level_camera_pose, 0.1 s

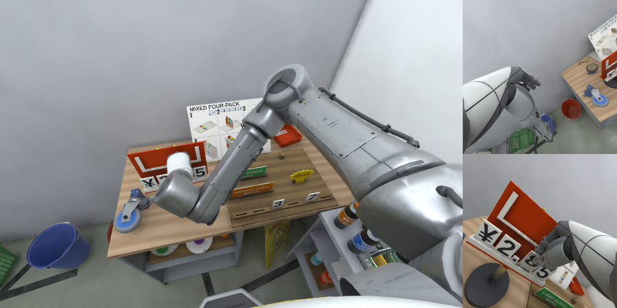R -168 525 383, -2 93 38, -24 -37 90, 0, tips 17 43 135, 25 57 137, 6 59 135, -12 58 131. L -591 194 168, 0 100 0, 21 0 -98, 104, tips 9 10 133, 25 -112 135, 7 -113 135, -11 -113 131. Base. Head -12 48. Camera 1608, 0 75 67, 100 0 0
R458631346498593538476463590000t500500500i500500500m500500500r500500500 L352548292500600500521500402104t500500500i500500500m500500500r500500500 B500500500 E500500

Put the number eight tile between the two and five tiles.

R458633346498593538476463590000t499520492i498487495m500496499r500498499
